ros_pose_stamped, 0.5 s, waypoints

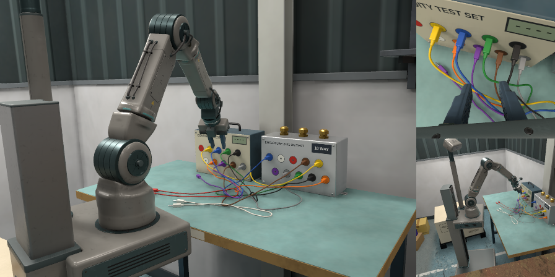R 596 246 165, 43 26 -87, 51 -86 0, 36. Base. Camera -335 -818 450, 63 76 -18, 77 -64 -4
pose: {position: {x: 0.5955, y: 0.2458, z: 0.1653}, orientation: {x: -0.931, y: -0.256, z: -0.250, w: 0.070}}
gripper: {position: 0.0357}
base: {forward: 0.0000, left: 0.0000, turn_left: 0.000}

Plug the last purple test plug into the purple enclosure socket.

pose: {position: {x: 0.5685, y: 0.3525, z: 0.0953}, orientation: {x: -0.913, y: -0.315, z: -0.243, w: 0.084}}
base: {forward: -0.0001, left: 0.0000, turn_left: 0.000}
